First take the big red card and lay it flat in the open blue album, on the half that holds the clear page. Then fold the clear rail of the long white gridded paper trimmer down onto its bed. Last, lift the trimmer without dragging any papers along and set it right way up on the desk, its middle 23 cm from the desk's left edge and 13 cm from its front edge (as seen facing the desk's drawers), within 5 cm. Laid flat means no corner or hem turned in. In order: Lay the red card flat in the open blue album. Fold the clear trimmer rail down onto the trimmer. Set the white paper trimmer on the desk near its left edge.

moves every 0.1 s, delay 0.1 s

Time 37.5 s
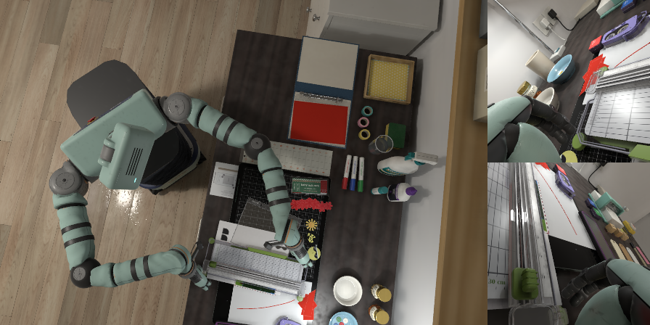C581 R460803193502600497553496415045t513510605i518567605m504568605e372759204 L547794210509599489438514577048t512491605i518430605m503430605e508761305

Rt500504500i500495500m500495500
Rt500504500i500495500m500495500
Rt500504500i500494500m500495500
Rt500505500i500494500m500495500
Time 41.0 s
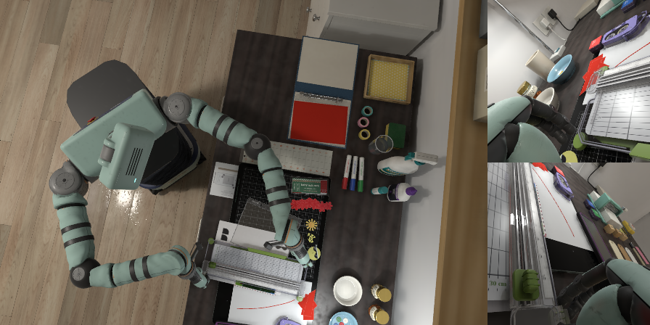C581 R460801193502600498553497415013t510524605i520550606m503551606e371759204 L547794210509599489438514577048t512491605i518430605m503430605e508761305

R492494506t506531487i497477490m501488495
R492495507t506532486i497476489m501487494
R493497506t507536483i497473487m501486493
R495497505t507539480i496471485m501485493
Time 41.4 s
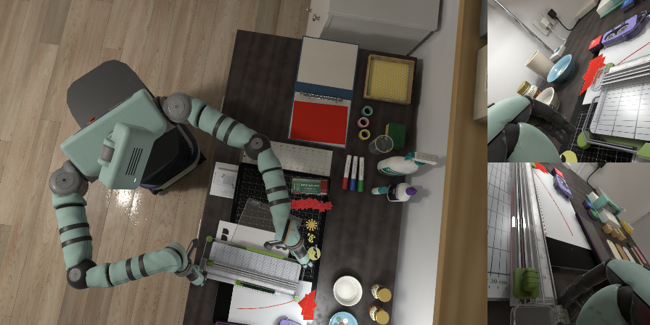C581 R457800195502600497553497415013t510524605i520550607m504551606e369758204 L547794210509599489438514577048t512491605i518430605m503430605e508761305

R497497503t507540478i496470484m500484492
R498497502m500484492
hold
hold
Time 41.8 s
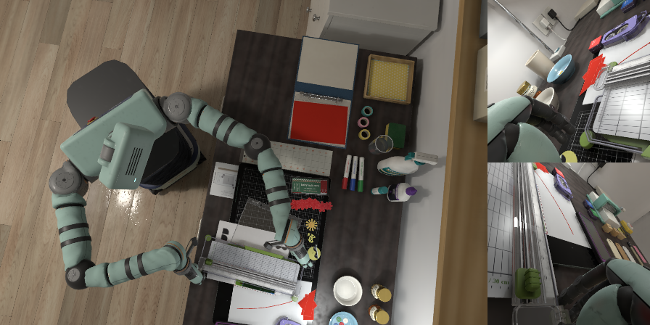C581 R457800196502600497553497415012t509525604i519550607m501550606e369757204 L547794210509599489438514577048t512491605i518430605m503430605e508761305

L500499499
L502501496500501500500
L504503492
L505504489500501500500
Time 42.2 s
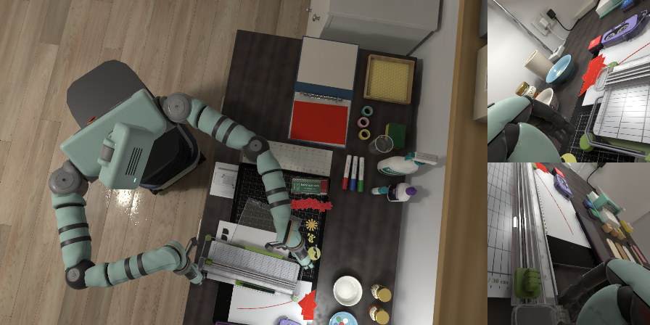C581 R457799196502600497552497415013t509525604i519550607m502550606e369757204 L548795208508599489439514578048t512491605i518430605m503430605e507761303

L505505489500502500500
L504506491
L502507495
L500507499
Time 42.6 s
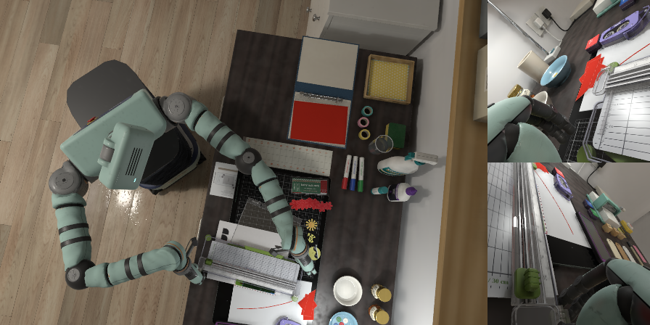C581 R457800196502600497552497415013t509525604i519550607m502550606e369757204 L551799203508599489440513579048t512491605i518430605m503430605e501764294

L499505501
L498503502
L497501503
hold
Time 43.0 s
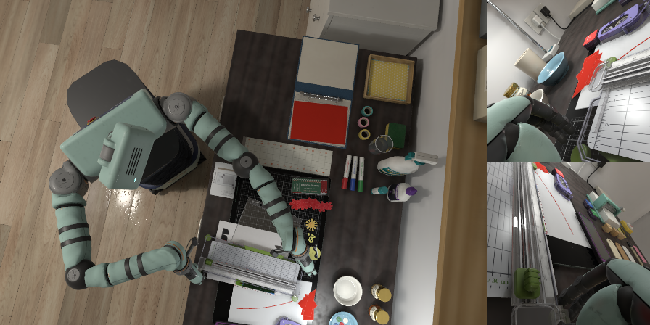C581 R457799196502600497553497415013t509525604i519550607m502550606e369757204 L552801202508599489440513579048t512491605i518430605m503430605e498765291

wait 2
Lt500496500i500503500m500503500
L496499504499501499500t500494500i500505500m500505500
Li500505500m500505500
Lt500495500i500505500m500505500
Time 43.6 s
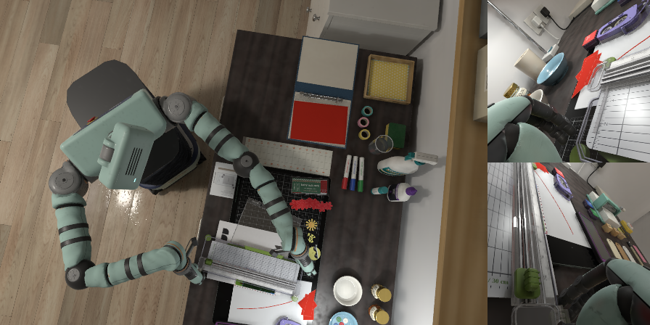C581 R457800196502600498553497415013t509525604i519550607m502550606e369757204 L552802202508599489441514579043t512488605i518433605m503433606e500766292

Lt500496500i500505500m500506500
Lt500496500i500505500m500505500
Lt500496500i500505500m500506500
L497500503t500496500i500505500m500506500
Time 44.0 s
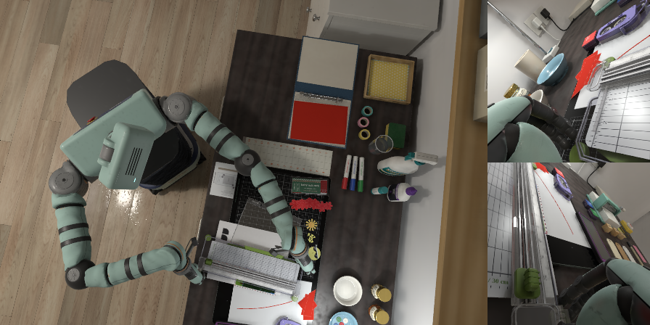C581 R457800196502600498552497415013t509525604i519550607m502550606e369757204 L552802202509599489441514579032t513484605i518439605m503439606e500766292

Lt500496500i500505500m500506500
Lt500495500i500501500m500506500
L498499502t500495500i500499500m500501500
Lt500495500i500499500
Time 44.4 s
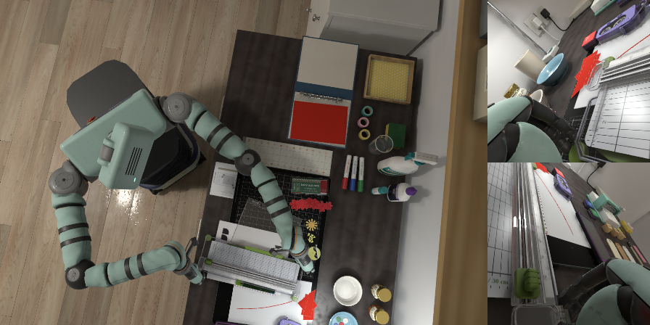C581 R456799196502600497552497415013t509525604i519550607m502550606e369757204 L552802203509599488441514579023t513479605i518442606m503445606e500766293

Lt500495500
Lt500499499i500502499m500502499
Lt501486495i500511497m501507497
Lt503473488i499520493m501512495
Lt504469485i499521492m501513494
